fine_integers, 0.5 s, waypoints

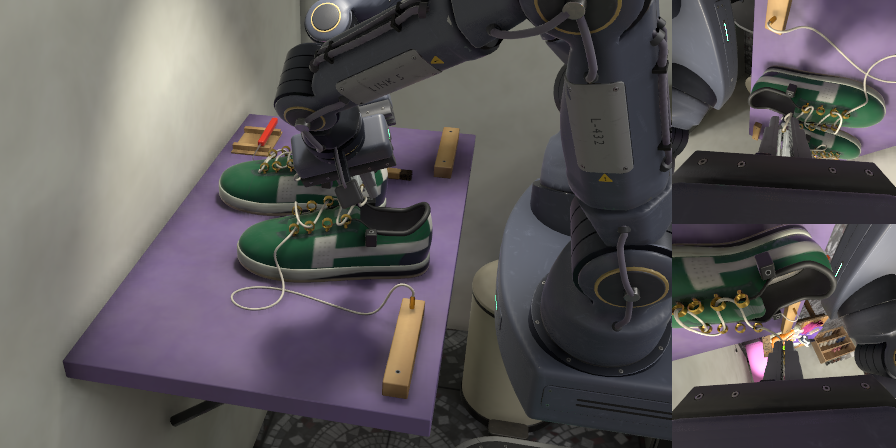R 368 35 147, -33 66 -68, -94 -18 28, 2. L 362 77 158, -14 -55 -82, 94 18 -28, 13. Base. Camera 210 913 645, 18 -82 -54, -98 -22 0
36758,3529,14654,-19327,18004,10852,230,36230,7695,15764,16946,22224,-7982,1274,0,0,0

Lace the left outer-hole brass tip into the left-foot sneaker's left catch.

36763,3552,14703,-19283,17992,10889,30,36187,7537,15546,16941,22208,-7979,0,0,1,0
